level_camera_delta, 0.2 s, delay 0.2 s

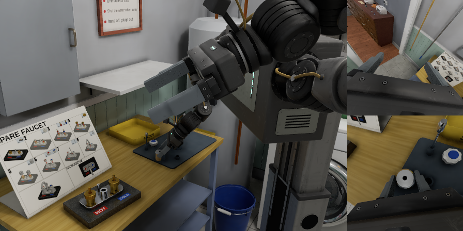R -46 716 1318, -66 75 -2, -2 0 100, 49. L -23 150 445, -87 48 -9, -12 -4 99, 110. Base. Camera 758, 1 37 93, 100 -2 0

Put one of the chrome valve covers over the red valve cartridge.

R500492500500500500489 L500500500 B500500500
